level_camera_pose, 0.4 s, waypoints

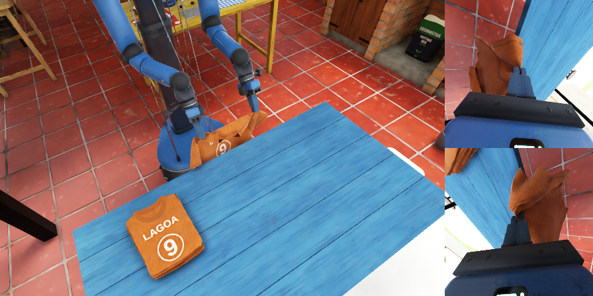R -139 764 667, 26 85 -46, -26 52 82, 3. L 89 773 814, 26 85 -45, 59 -52 -62, 2. Base. Camera 1676, -6 79 61, 100 7 0
R465691417526585454474552582003 L522693454526585455559448438002 B500500500

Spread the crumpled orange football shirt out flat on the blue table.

R469698412525587457475549584000 L526699450526586457561451438002
